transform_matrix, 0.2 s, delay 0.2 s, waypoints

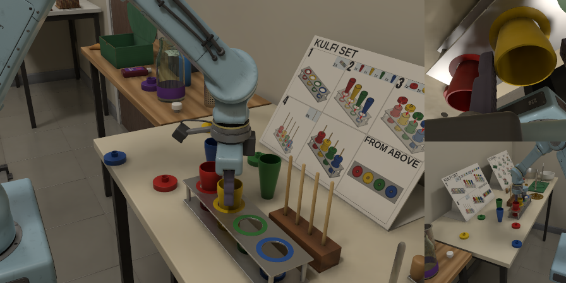R 498 -178 88, 1 -1 -100, -52 -86 0, 53. Camera 155 -761 496, 42 80 -44, 89 -46 1
matrix: 0.855 -0.518 0.008 0.498 -0.518 -0.855 -0.008 -0.178 0.011 0.002 -1.000 0.088; gripper: 0.053

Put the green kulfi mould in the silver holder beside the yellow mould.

matrix: 0.860 -0.510 0.001 0.499 -0.510 -0.860 -0.004 -0.175 0.002 0.003 -1.000 0.103
